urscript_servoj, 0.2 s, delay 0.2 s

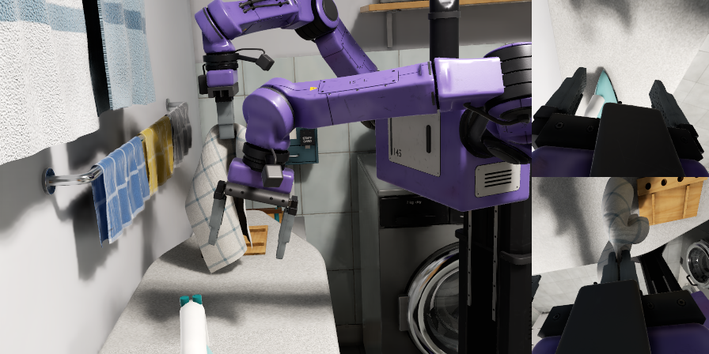R joints 147 -2 36 68 14 -101 89, 529 -34 424, 0 1 -100, -39 -92 -1, 6. L joints 127 48 54 90 -46 -82 -55, 595 263 299, 24 -10 -96, -89 37 -26, 94. Torso joints 734. Base. Camera 852 1120 612, -32 -92 -23, -94 34 -7
servoj([2.5665, -0.0366, 0.6350, 1.1798, 0.2468, -1.7649, 1.5474]) # right
rq_move(238) # right
servoj([2.2188, 0.8329, 0.9452, 1.5719, -0.7958, -1.4258, -0.9672]) # left
rq_move(0) # left
set_torso([0.734])
set_base([0.000, 0.000, 0.0000])

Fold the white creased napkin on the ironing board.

rq_move(237) # right
set_base([0.000, 0.000, 0.0001])
